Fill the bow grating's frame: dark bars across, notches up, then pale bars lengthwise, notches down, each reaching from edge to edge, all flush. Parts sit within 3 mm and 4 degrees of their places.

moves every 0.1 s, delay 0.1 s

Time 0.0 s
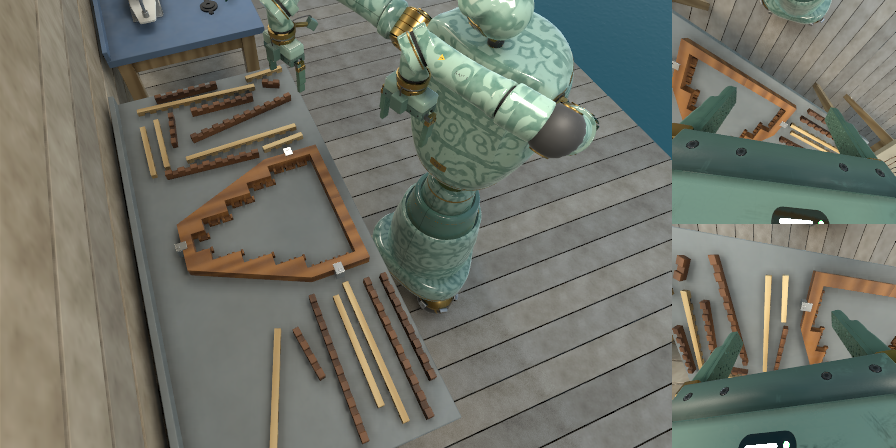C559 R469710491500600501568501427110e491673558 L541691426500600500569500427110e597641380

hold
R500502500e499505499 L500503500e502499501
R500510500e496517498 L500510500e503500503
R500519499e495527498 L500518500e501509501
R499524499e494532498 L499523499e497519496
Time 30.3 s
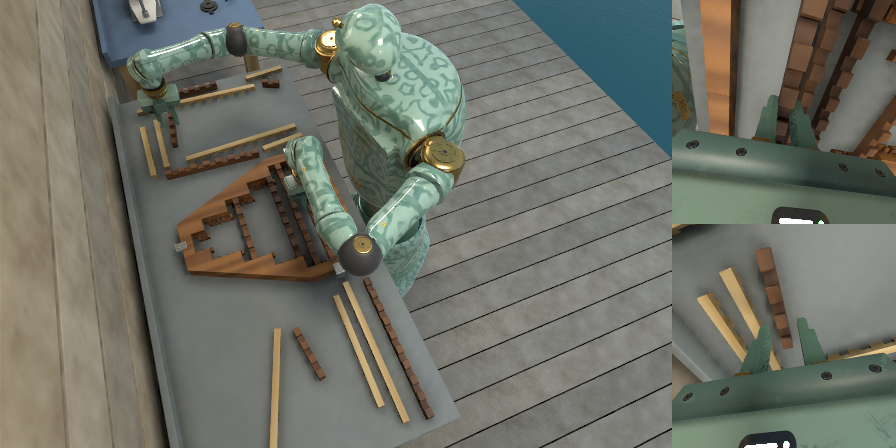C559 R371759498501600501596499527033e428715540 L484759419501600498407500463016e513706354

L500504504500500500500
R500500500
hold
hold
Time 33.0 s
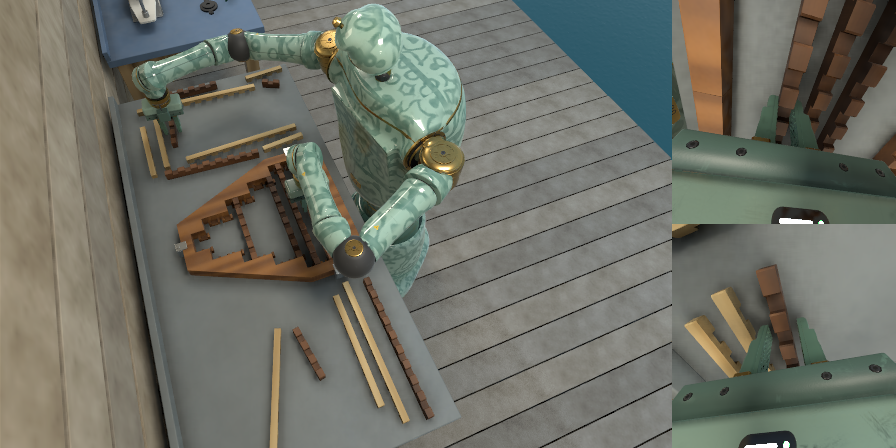C559 R371770499500600501596499527033e429720541 L484768422500600500407500463016e513713355

L501508500
R501499500 L501505500
hold
hold
hold
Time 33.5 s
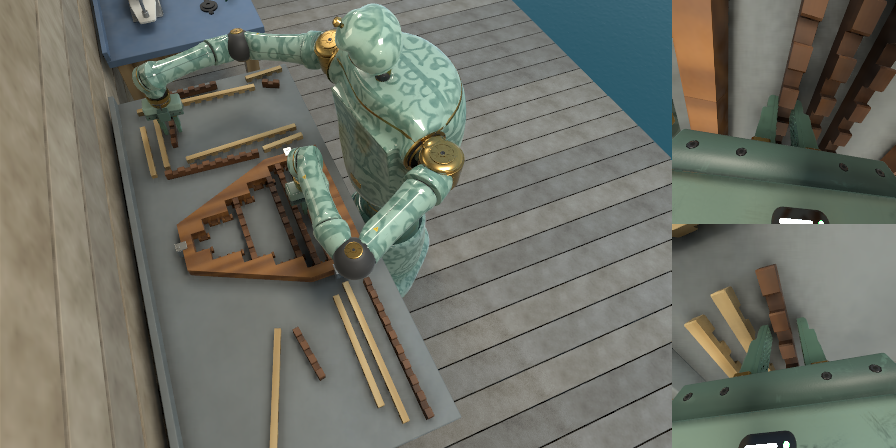C559 R371770499500600501596499527033e429720541 L484770422500600500407500463016e513714355

R500500500500500500468 L501501500500500499516
hold
R501499500 L501501500500500500500
hold
R501492500 L501492500e500498500
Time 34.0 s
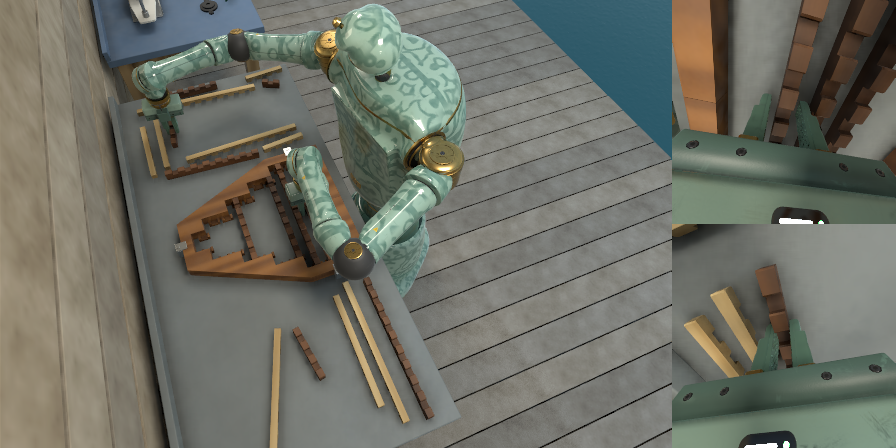C559 R371770499500600501596499527016e429720541 L484770422500600501407501463032e513715355

R500479500 L500479500
R503471497 L500471496
R508470490 L501470489
R514475479 L502478477500499500500
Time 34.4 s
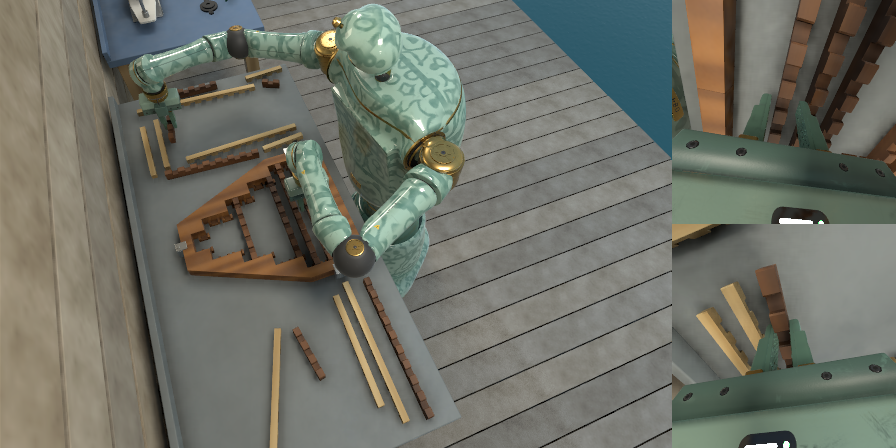C559 R372761498500600501596500527016e429715541 L484761420500600500407500463032e515707353

R521483467500499500500 L502490465
R526490459501498500500 L502498457500498500500
R527495458 L502500455e535508479
R527499458500499499500 L502500455500498500500e534508483
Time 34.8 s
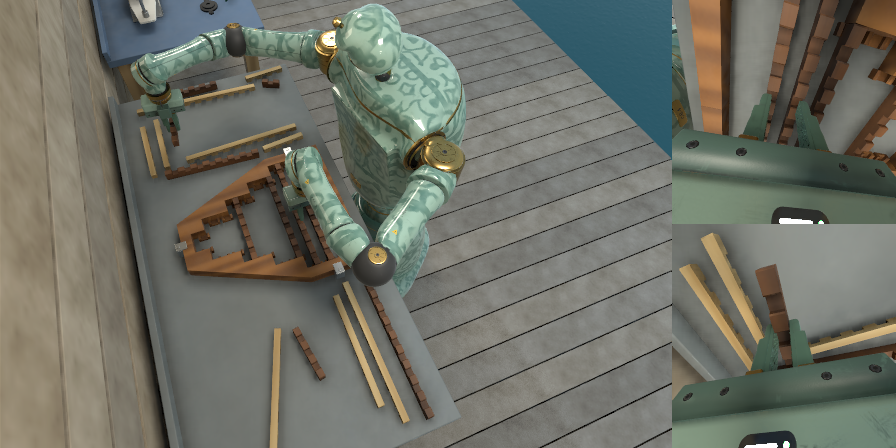C559 R381755482499600502596500528016e427713535 L485757404500600501408500461032e529707343

R526500459500499500500 L502500456e532506486
R526499459500499500500 L502500456499498500500e531504488
R527500459500498500500 L502500456499498500500e529504490
R527499458 L502499455499498500500
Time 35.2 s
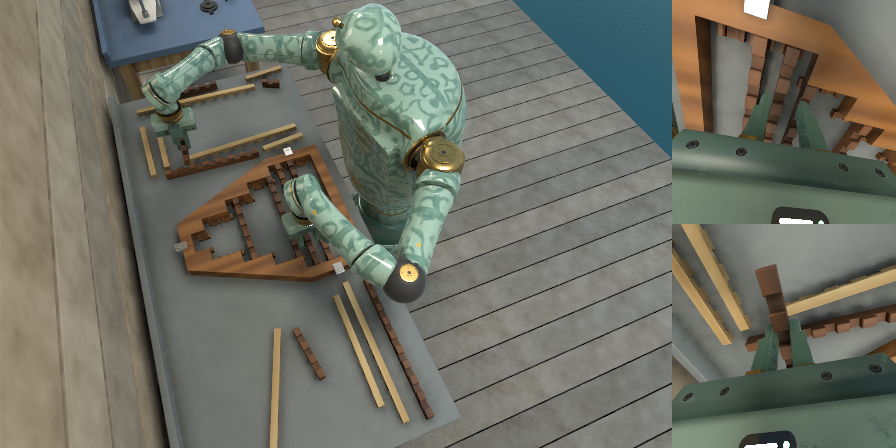C559 R392755464499600502595500530016e425712525 L485757384500600501409500458032e543709338

R526499458501499500500 L502500456499498500500
R526499458501499500500 L502500456499498500500
R526500458500499500500 L502499455500498500500
R526499459500498500500 L502499456500498500500
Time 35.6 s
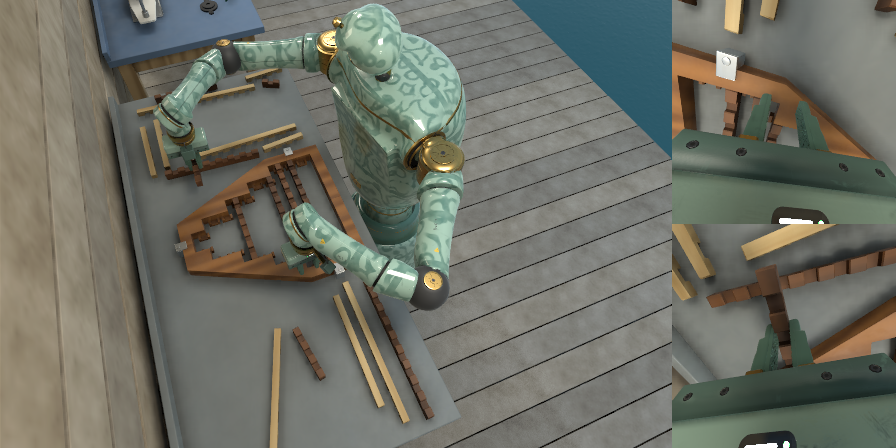C559 R404755445499600504595500532016e424710510 L486757364500600500410500456032e553711335

R526499459 L502499457499498500500
R527499459500499500500e508501462 L501499456499497501500
R526499459500499500500 L501500456
R526500458500498501500 L502500456499498500500
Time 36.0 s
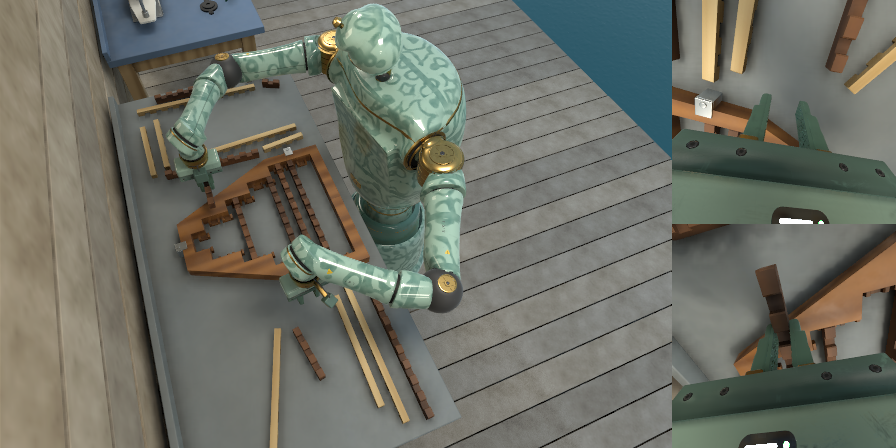C559 R415755426499600504594499533016e428710492 L486757344500600500412500453032e558711335

R526500458 L502500456499498500500
R525502461500499500500 L501502459500498501500
R522506466500499500500 L501505463500498501500
R517509473 L501507472
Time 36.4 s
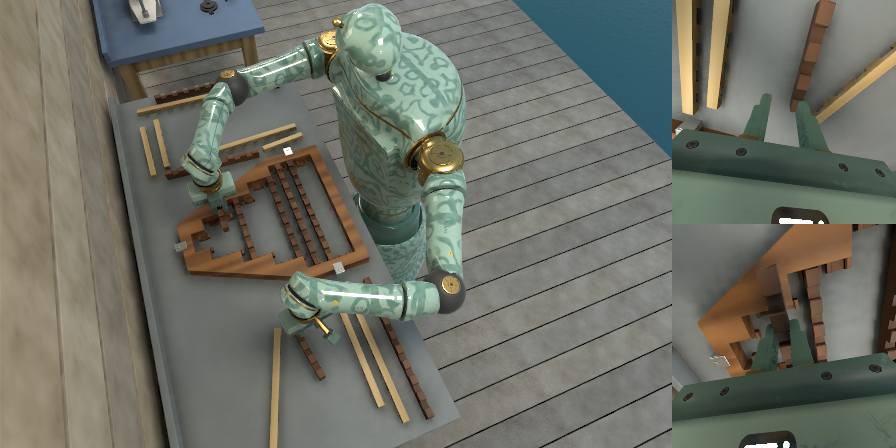C559 R426756408498600505594500535016e436709475 L487758325500600501413500450032e558713335

R511511483 L500508483499499500500
R506509491 L499507491
hold
L500500500
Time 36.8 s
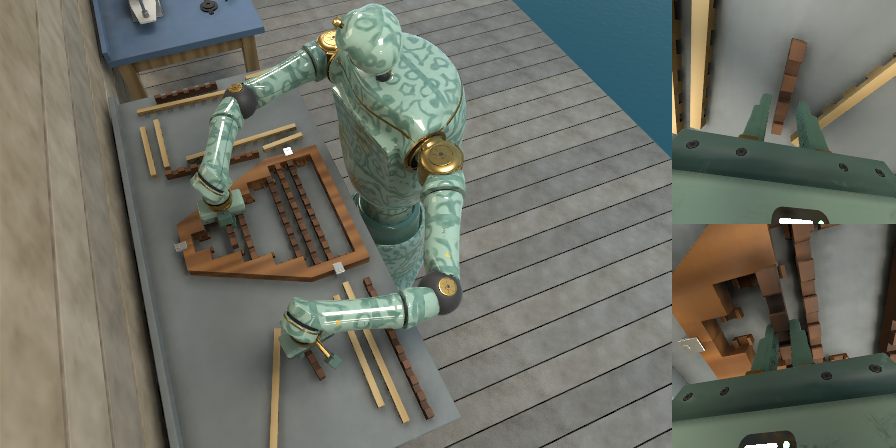C559 R430760401498600505593500536016e439711470 L487761318500600500414500449032e557714335

hold
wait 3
L500499501
L500499502
hold
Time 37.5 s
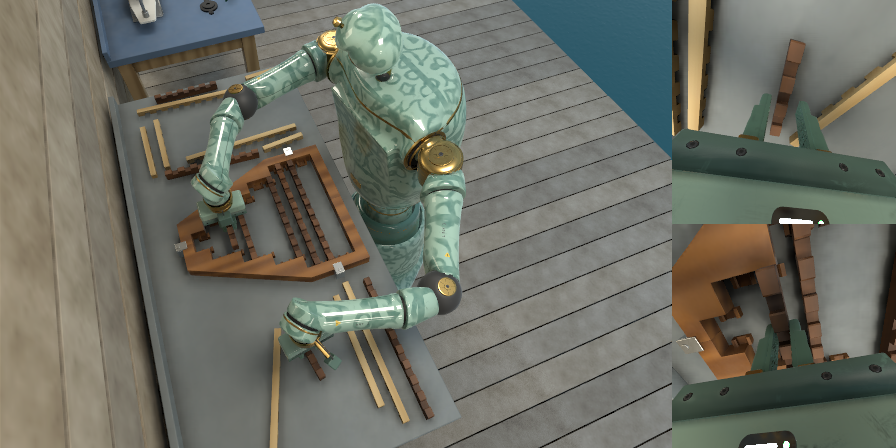C559 R430760401498600505593500536016e439711470 L487761318500600500414500449032e557714335

hold
hold
R501502501501499500500 L500501500
R501505501 L500504500
R500505500501500500500 L500507500
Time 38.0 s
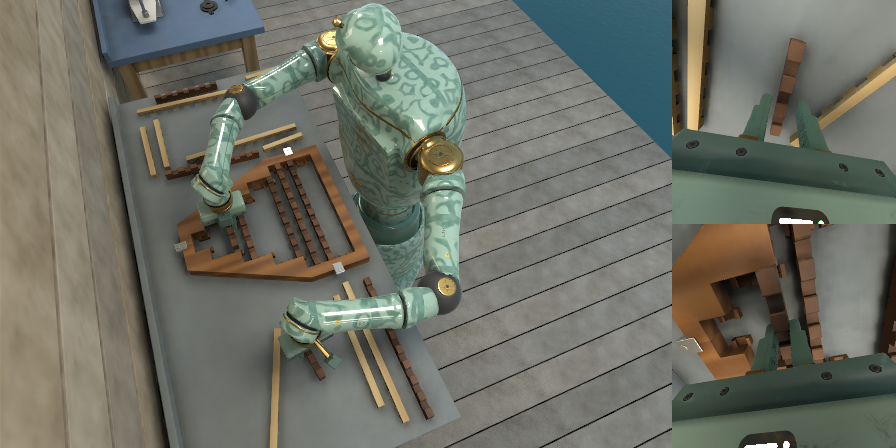C559 R430761401498600506593500536016e439712470 L486762318500600500414500449032e557715335

R500504500501500501500 L500508500
R502502498501500501500 L501509500
R502501497 L501510500
R501502498498500499500 L501510500
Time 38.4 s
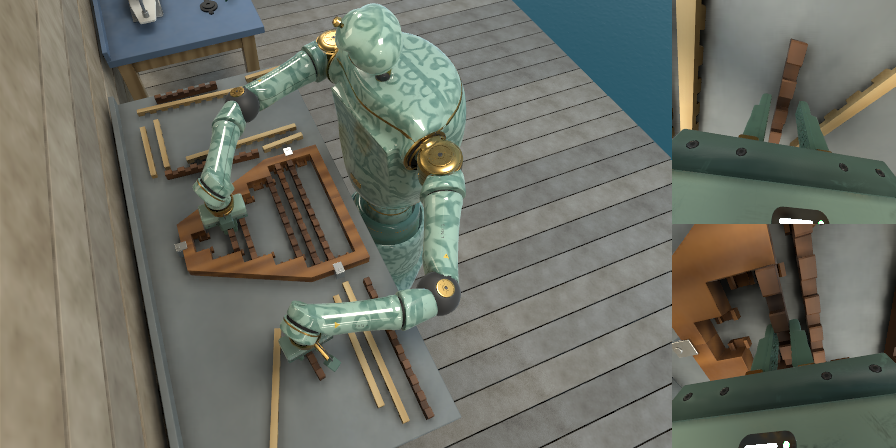C559 R430763401497600508593500536016e441712468 L486767318500600500414500449032e557717335

R501504499495500498500 L500510500
R501506500495500498500 L500509500
R501507501497500499500 L500507500
R500508501
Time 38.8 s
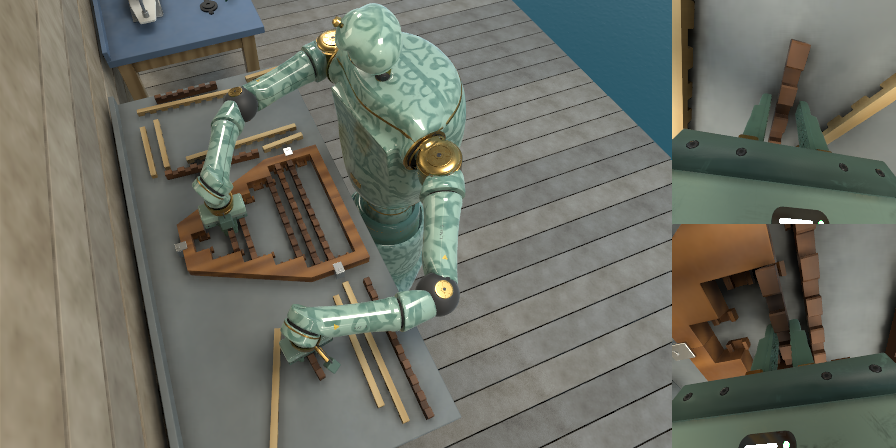C559 R430765401500600501593500536016e438715472 L486771318500600500414500449032e557718336

R500509501
R500509501
R500507500
R501504500
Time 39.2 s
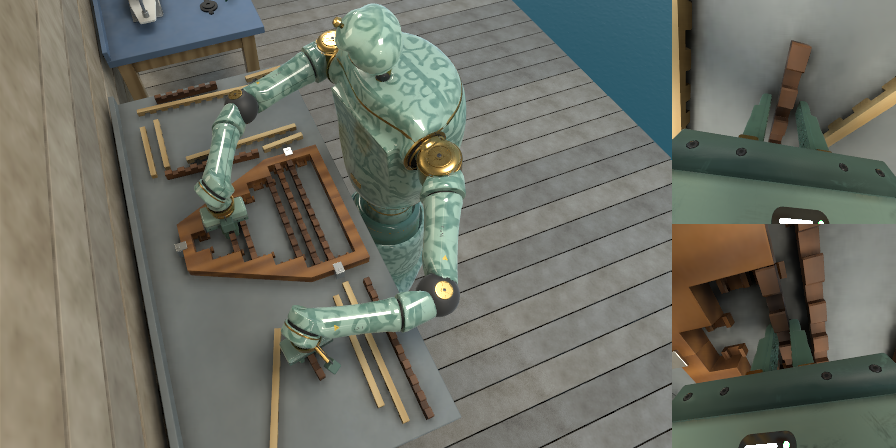C559 R430769401500600501593500536016e439718472 L486771318500600500414500449032e557719336

hold
hold
R500501501500500499517 L501500500500500500468
hold
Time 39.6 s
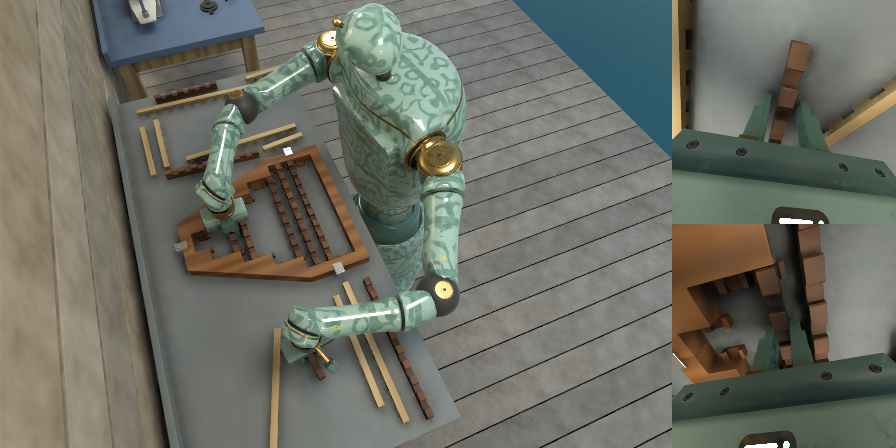C559 R430769401500600501593500536020e439718472 L487771318500600500414500449017e557719336

hold
hold
R501497500 L500497501
R501486500 L500486501
R500474502 L499474501
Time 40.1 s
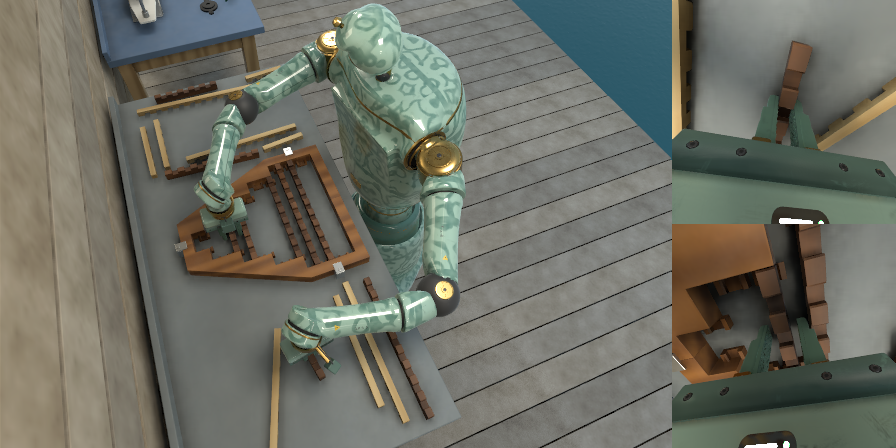C559 R430769401500600501593499536033e438717472 L486770318500600500414500449016e557718336

R497470510500503501500 L497469505
R493473520500506500500 L492471511
R486484535500511500500 L485479519499501500500
R481495547500515500500 L479487526499502500500
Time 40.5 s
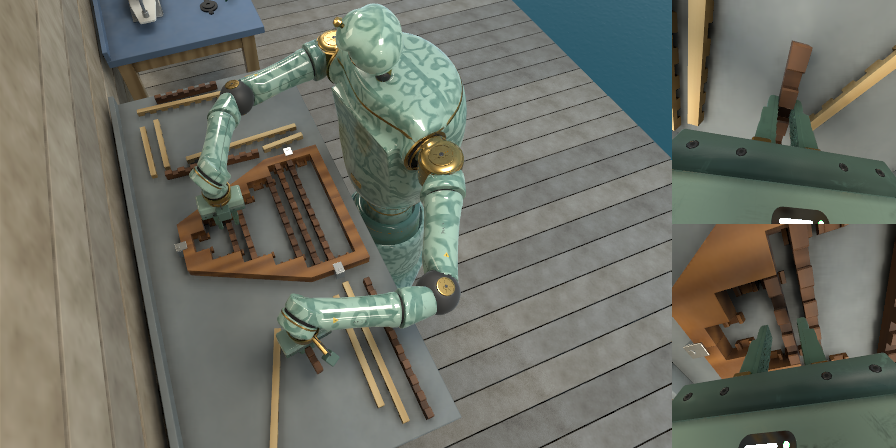C559 R428757407500600501595500530033e433710481 L484758321500600499414499449016e554712335

R480500552500516499500 L477493530
R480500552500516499500 L476497530500502500500
R480500552501517500500 L477500528500502500500
R480500552501517500500 L477499528500502500500
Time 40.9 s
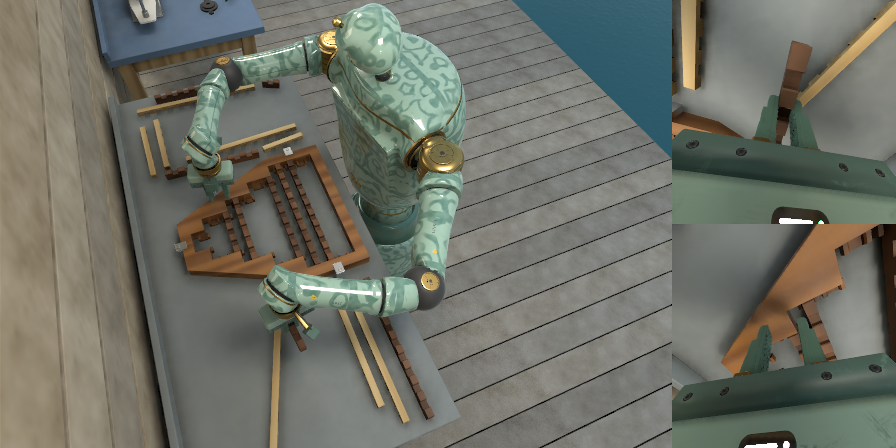C559 R419757429500600500600500506033e425709503 L473755334500600499412499452016e544711337

R480500553500517499500 L477499529500502500500
R479500553500517499500 L477500529
R479500552501516500500e503501547 L477500529499501500500
R480500551501516500500e505502543 L477499529499502500500
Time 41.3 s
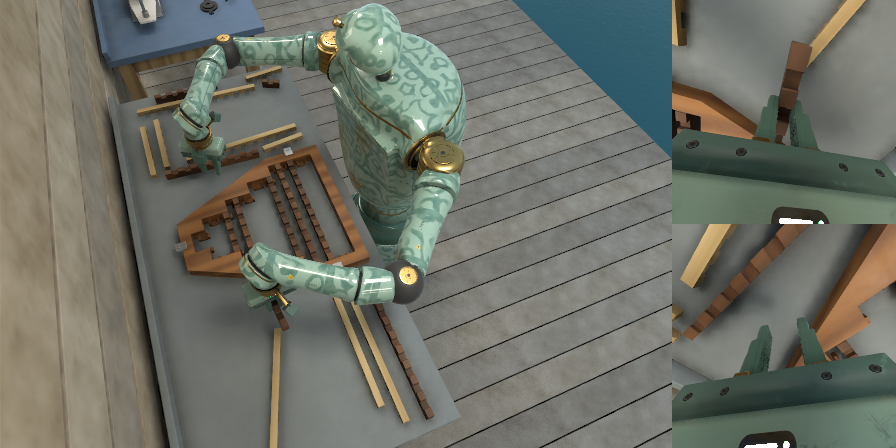C559 R410757452500600500598500480033e425708525 L463756346501600498411500454016e533710341

R480500552500517500500 L477499529500502500500
R479499552500517500500 L477499529500502500500
R480499551501516500500 L478499529
R480500551501516500500 L478499528500502500500
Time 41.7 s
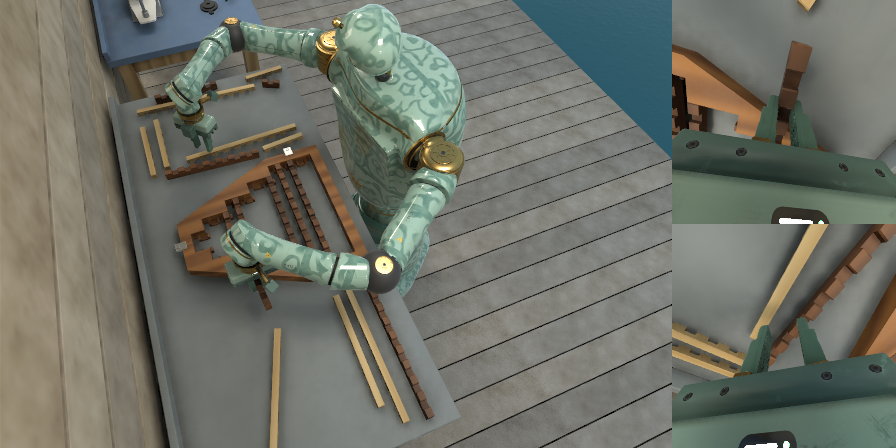C559 R401757475500600500590500456033e429708544 L453755359501600497410500456016e522710348

R480500551500516500500 L477499528
R480500551500516500500 L477499529499502501500
R479499552501516500500 L477499529
R479499551501516500500 L477499528500501500500
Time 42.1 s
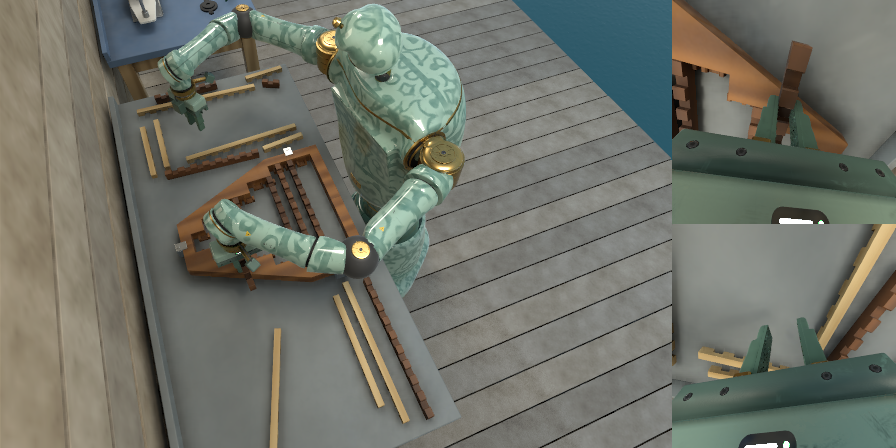C559 R392757498500600500576500435033e436708557 L442755372501600497409499459016e510709357

R480499551500517500500 L477500528500502500500
R480500551500517500500 L478500529499502500500
R480500551500516501500 L478500529499502500500
R480500550501516501500 L478501528
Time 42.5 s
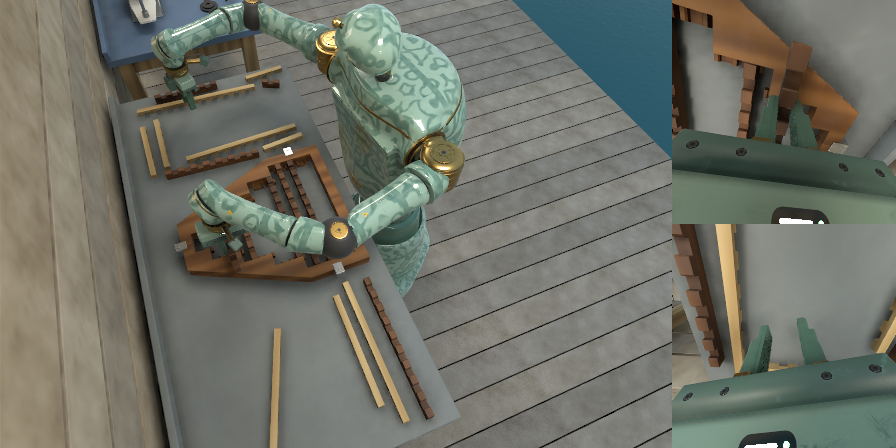C559 R383757521501600500557500418033e441708565 L432755385501600496408500461016e500708370

R482503546501515500500 L479504526500501501500
R485506538500512500500 L482507522500501501500
R489508527500508501500 L488510515
R493508516501505501500 L494510509500501500500
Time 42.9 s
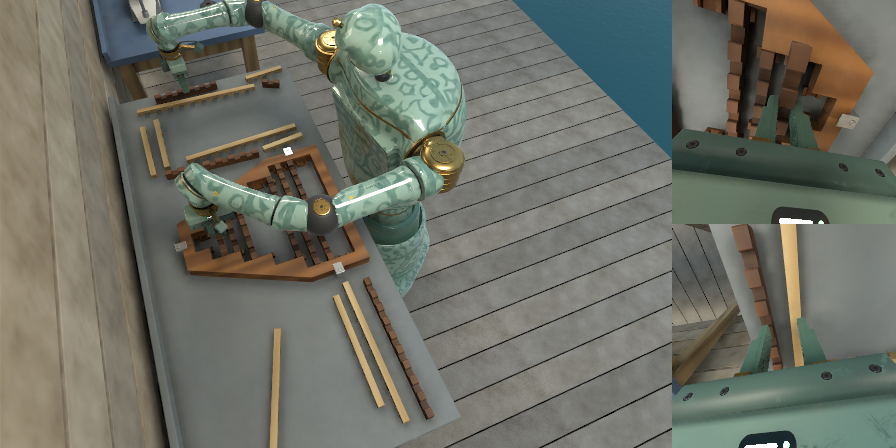C559 R376759540501600500539500408033e443709567 L423758395501600496407500463016e493709382

R497504507 L498507504
hold
R501499500
hold
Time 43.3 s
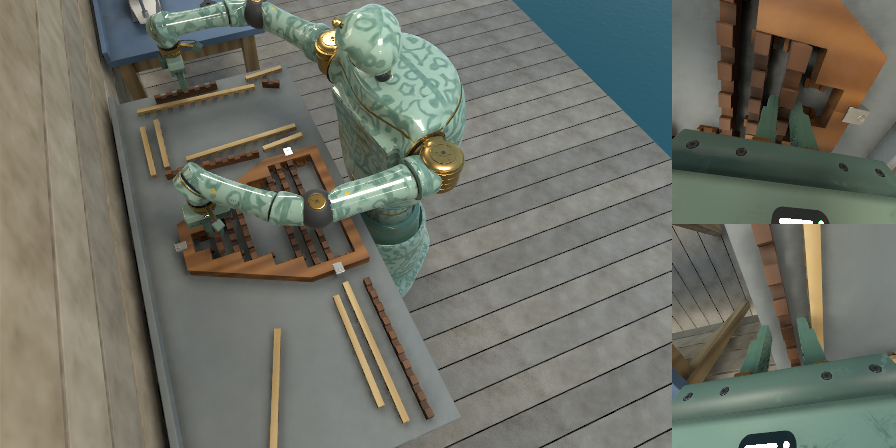C559 R374761543500600501537500407033e443709567 L422761397501600496407500463016e492710384

hold
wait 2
L501499499
hold
hold
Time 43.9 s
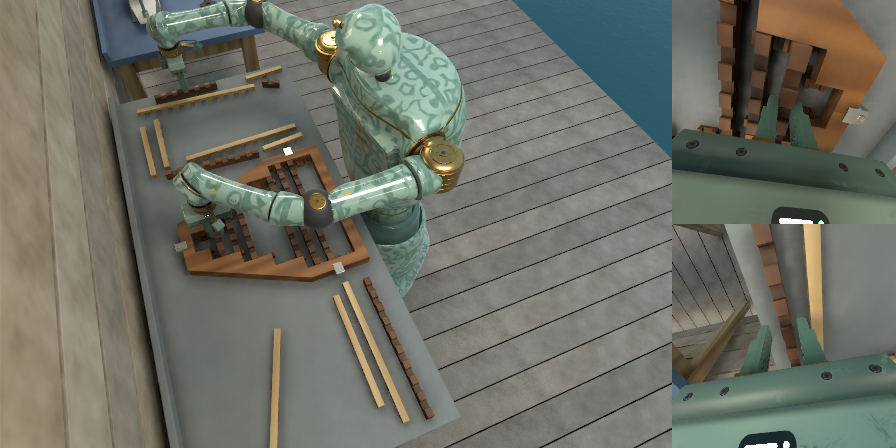C559 R374761543500600501537501407033e443709567 L422760397501600496407500463016e492710384

hold
R501502500 L500501500499500500500
R501504500 L500504499
R501506500 L500505499499500499500
R501509500 L500504500499500499500
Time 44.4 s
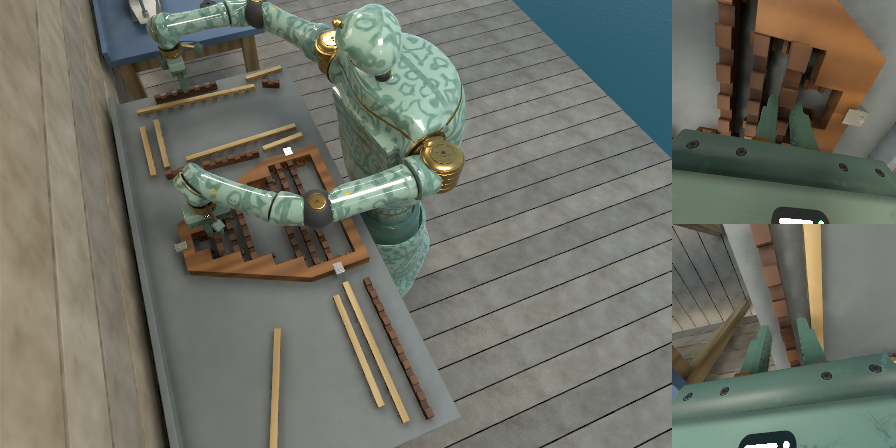C559 R375762543500600501537501407033e443709567 L422762396501600495407499463016e492711385

R501510500 L500503503
R500509500 L500501504
R500509500 L500502502502500501500
R501510500 L500503501505500502500
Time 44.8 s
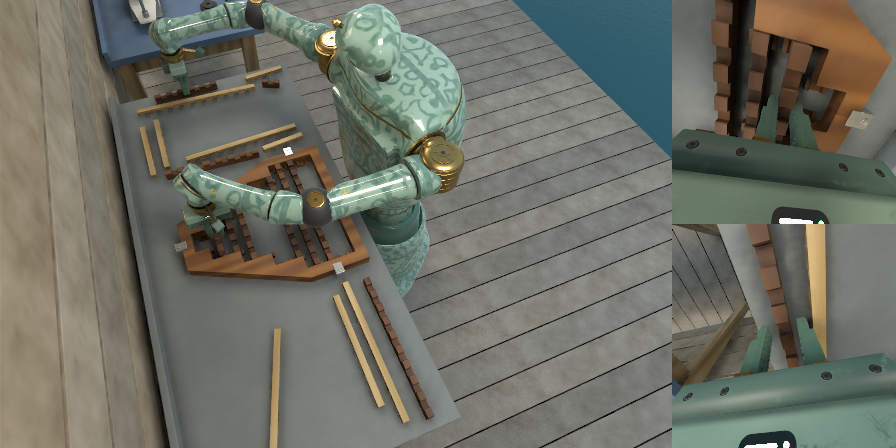C559 R374767543500600501537501407033e443710566 L422763397502600494407500464016e492711385

R501509500 L500505500505500502500
R500506500 L501506499
R500503501 L501509499501500501500
L501510499
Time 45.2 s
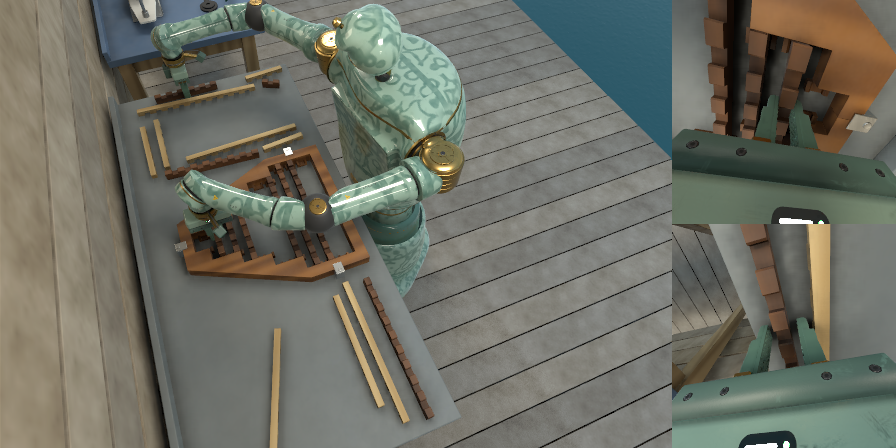C559 R374770543500600501537501407033e443711566 L422766397500600499407500464016e493714383

L501509500
L500507500
L500504500
hold
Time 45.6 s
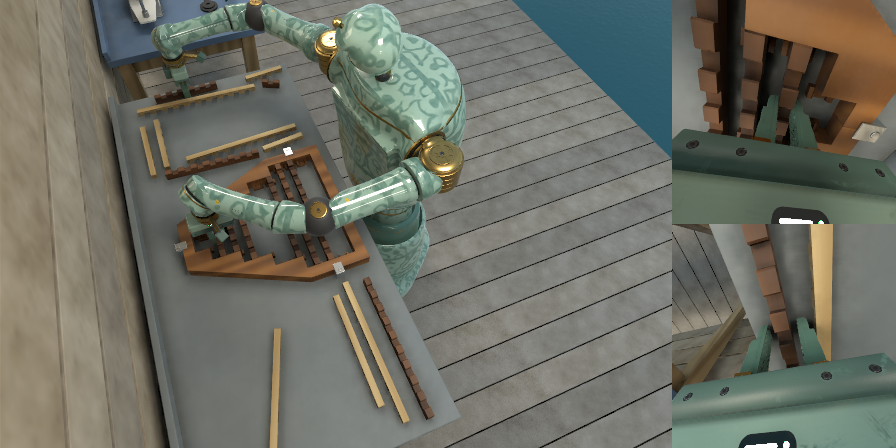C559 R375770543500600501537501407033e443711567 L422769397499600500407499464016e493716383

hold
R500500500500500500468 L501501500500500500515
hold
hold
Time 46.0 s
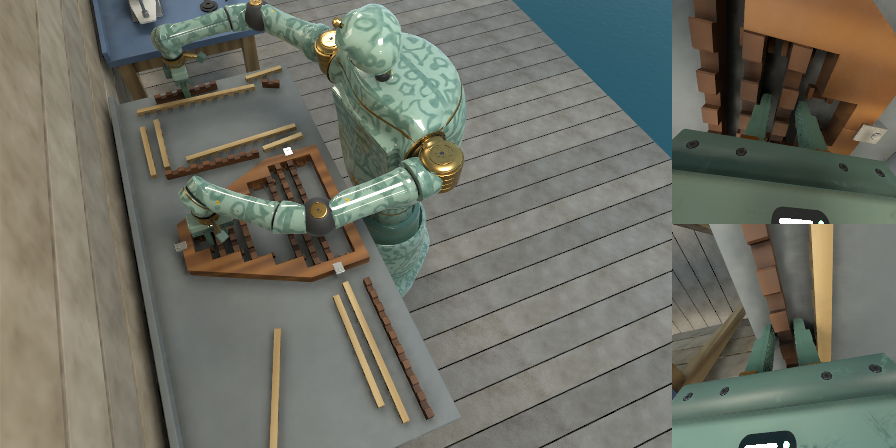C559 R374770543500600501537501407015e443711566 L422770397499600500407499464031e493716382

R501499500
R501492500 L500492500
R501479500 L500479500
R503470496500499500500 L504471499
